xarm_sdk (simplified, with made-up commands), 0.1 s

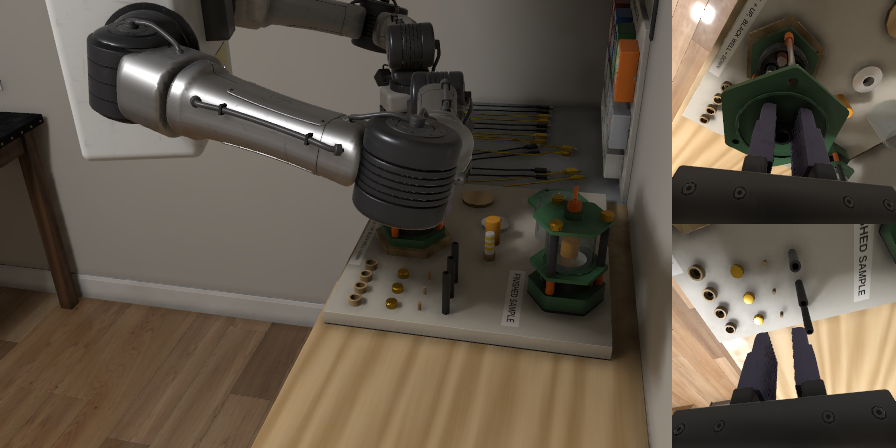R 423 -92 189, 0 0 -100, 94 -33 0, 18. L 393 94 212, 0 0 -100, 96 27 0, 17. Base. Camera 339 -1117 728, -6 87 -48, 100 4 -6
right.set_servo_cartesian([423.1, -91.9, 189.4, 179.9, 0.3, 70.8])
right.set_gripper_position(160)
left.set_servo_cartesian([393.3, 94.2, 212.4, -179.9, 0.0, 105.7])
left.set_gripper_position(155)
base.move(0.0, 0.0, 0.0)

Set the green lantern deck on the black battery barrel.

right.set_servo_cartesian([423.4, -91.7, 189.5, 179.9, 0.3, 70.8])
left.set_servo_cartesian([393.3, 94.2, 201.4, -179.9, -0.1, 105.8])
left.set_gripper_position(4)
base.move(0.0, -0.1, 0.0)
